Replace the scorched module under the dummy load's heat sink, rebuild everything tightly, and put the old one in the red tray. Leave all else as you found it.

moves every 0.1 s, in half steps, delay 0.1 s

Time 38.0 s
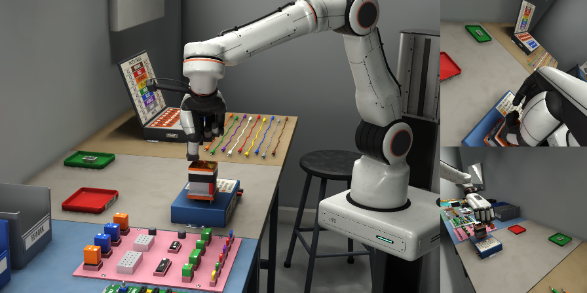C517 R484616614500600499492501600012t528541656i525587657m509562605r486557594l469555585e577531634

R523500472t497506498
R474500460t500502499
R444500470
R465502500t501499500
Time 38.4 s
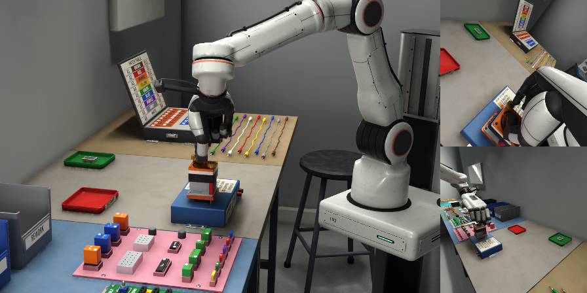C517 R485616610499600500493500600009t524547654i524593659m509562605r486557594l469555585e578530634

R508504521i501492497
R523500522
Ri501496498
R503498503i500499500
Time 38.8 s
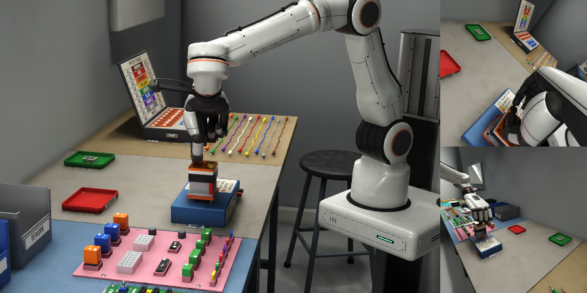C517 R485616612500600500493500600007t525545654i525587656m509562605r486557594l469555585e577531634

Ri500501500
hold
Ri500501500
R492500503
R476500508
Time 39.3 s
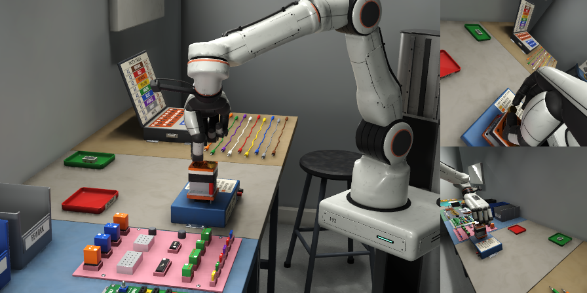C517 R485616612500600500493500600008t525545654i525588656m509562605r486557594l469555585e578531634

R486498515
R532498521
R556496511t499501500
R543500486
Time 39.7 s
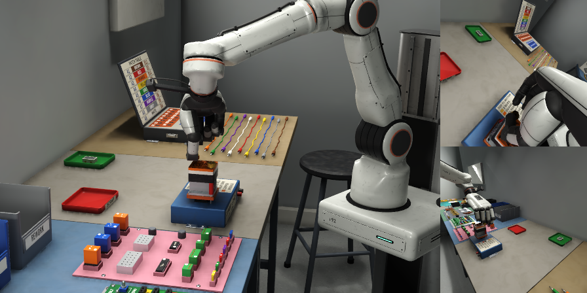C517 R484616614500600500492500600012t529541656i525588656m509562605r486557594l469555585e578530635

R499502466t498504499
R456500462t500501500
R444500487
R464502518i501493499
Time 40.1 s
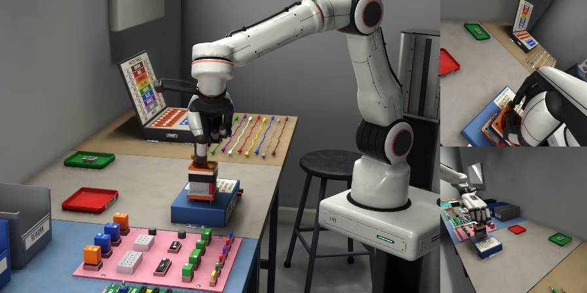C517 R485615610499600500493500600010t524546654i524594658m509562605r486557594l469555585e577531633

R504502537
R548496539
R560496518i499500500
R542500484
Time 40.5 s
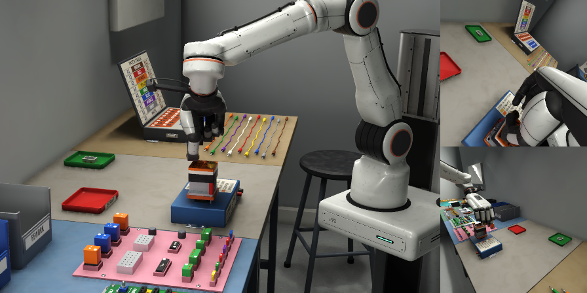C517 R484616614500600499492501600012t528541656i525587657m509562605r486557594l469555585e578530635

R500502465t499504499
R455500464t500501500
R443500485
R462502517i501493498
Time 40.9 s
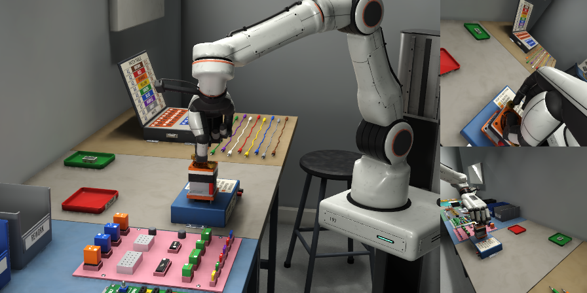C517 R485615610499600500493500600010t524546655i524594659m509562605r486557594l469555585e577531633

R503502538i501494498
R547496541i500498499
R560496518
R545500484t495505498
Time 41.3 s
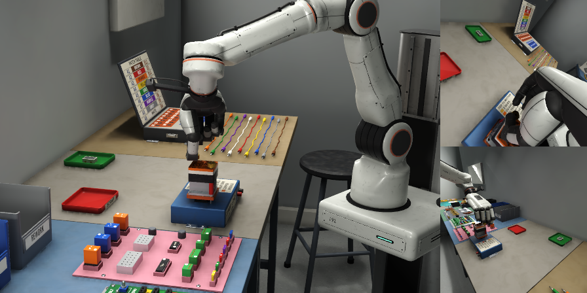C517 R484616614500600499492501600012t529541657i525587657m509562605r486557594l469555585e578530635

R500500465t498505498
R453500462t499501499
R443502485
R462504517t500499500
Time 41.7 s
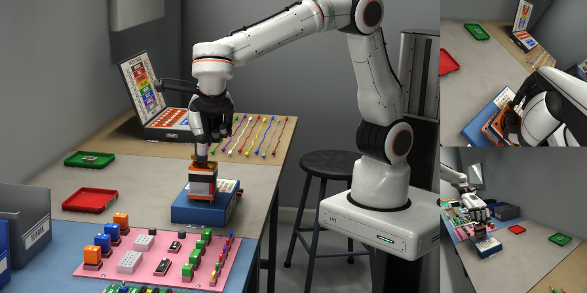C517 R485615610499600500493500600009t524547654i524593658m509562605r486557594l469555585e577531633

R504502537i501494498
R547496541i500499499
R560496518
R542500484
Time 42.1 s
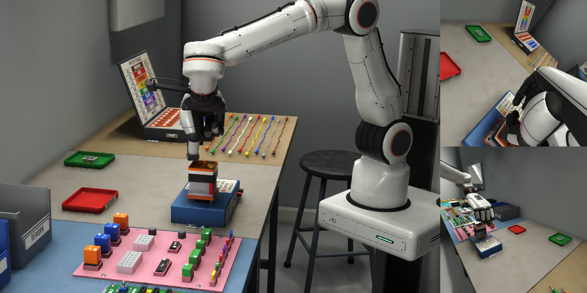C517 R484616614500600499492501600012t527541656i525587656m509562605r486557594l469555585e578530635

R499500463t500504499
R456500462t500501500
R443500485
R462502517i501494499
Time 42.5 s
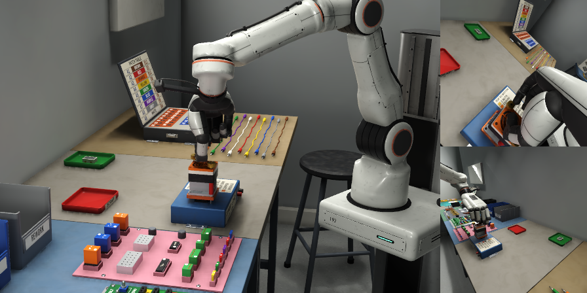C517 R485615610499600500493500600010t524546654i524593657m509562605r486557594l469555585e577531633

R503502538i501494499
R548496539i500498500
R560496518
R539500484
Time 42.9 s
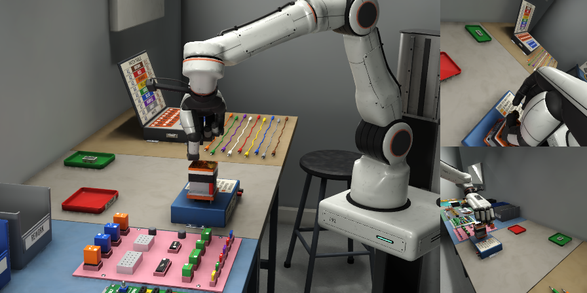C517 R485616614500600499492501600011t525541656i525587656m509562605r486557594l469555585e578530635

R497500465t500503499
R456500462t500501500
R450500484
R488504510
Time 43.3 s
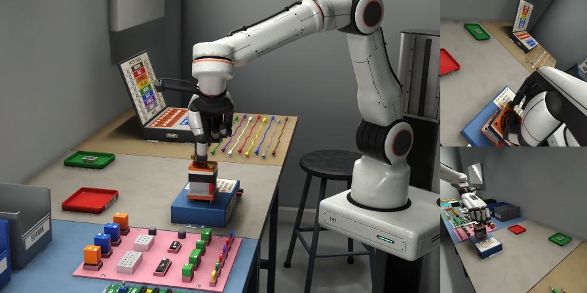C517 R485615610499600500493500600010t524546654i524593658m509562605r486557594l469555585e577531633

R519496523i501493498
R519474518
R510460501500504503500i500498499
R515454487502514504500i500501500
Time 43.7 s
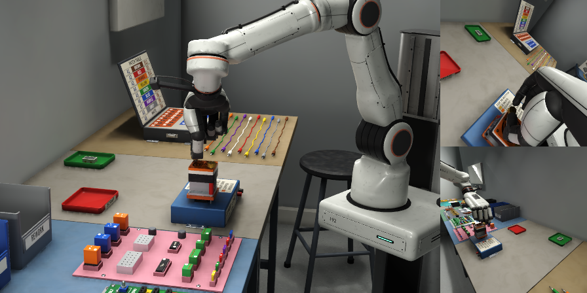C517 R485613612500600500493500600006t524546655i525587656m509562605r486557594l469555585e578530634

R522454477502524507500i500501500
R527462471502530510500
R526474472500528508500
R519484479500520506500
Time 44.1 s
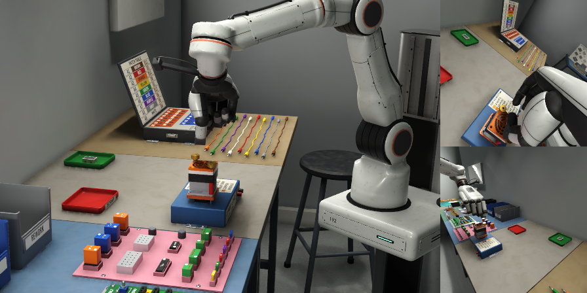C517 R489604607494600501509500600007t524546655i525588656m509562605r486557594l469555585e579531633

R511490488500512503500
hold
hold
hold
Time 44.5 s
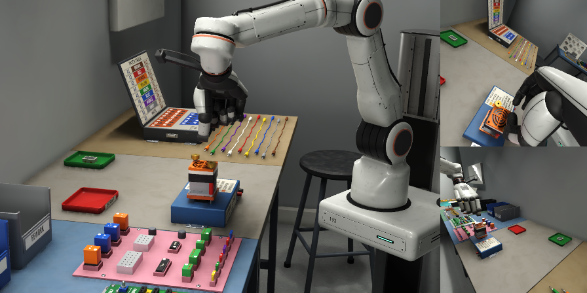C517 R491602604491600502519500598007t524546655i525588656m509562605r486557594l469555585e578531631

hold
Rt500499501i499502502m500500501
Rt500490510i498513513m500500510r500500504l501500501
Rt500471521i498533522m498517546r499499529l502496516
Rt501453520i502549517m497547565r496531567l499510551
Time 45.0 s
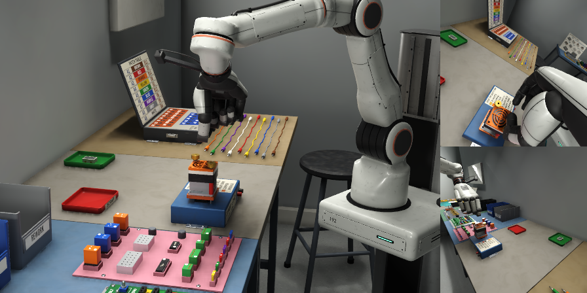C517 R491602604491600502519500598012t524544658i524592662m509561608r486557595l470555585e578531631

Rt498452509i503541505m496575554r494578571l491554566
Rt497468500i506524498m499563525r498582543l487585544
Rt497485497i505510498m500538505r500553510l491571511
Rm501518500r501521498l498539491
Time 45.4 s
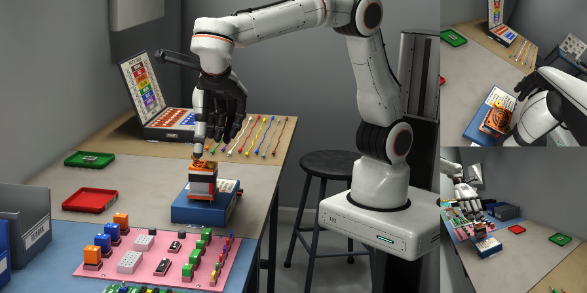C517 R491602604491600502519500598128t522489677i527645678m505631678r481624675l462606656e578531631

Rr500513498l501516492
R501502501t500508501i500492501m500494500r500498499l501495502
R499512501t500514501i500486501m500488500r500489500l501489505
R494528503t500516501i500486501m500488500l500489505
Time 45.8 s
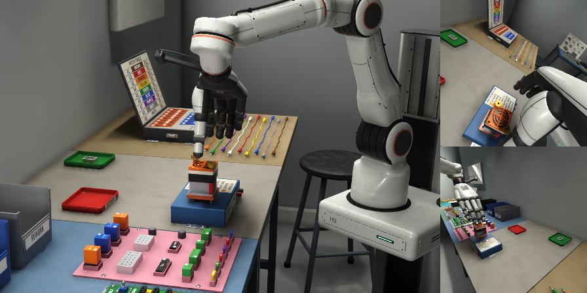C517 R491602604491600502519500598136t521486675i530646677m506647678r482646673l461640650e578531631

R489550503t500513500i500488500m500489500r500489500l500490502
R489566503t500514500i500488500m500488500r500489500l500490501
R492570503t500514500i500489500m500488500r500489500l500498500
R497570503t500511500i500489500m500488500r500488500l499502498
